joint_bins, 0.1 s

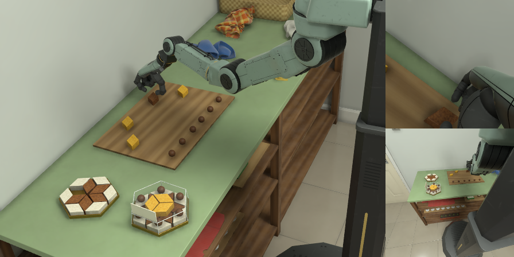R joints 25 49 47 14 -62 -24, 816 -271 829, 0 0 -100, 100 -6 0, 26, tips 23 25 129, 22 88 130, 8 52 89, -13 48 79. Torso joints 582. Base. Camera -228 1336 1996, 39 -72 -58, -90 -42 -8

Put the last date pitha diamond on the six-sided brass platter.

128 128 123 129 132 127 57 128 128 128 128 128 128 128 128 128 128 128 128 128 128 128 128
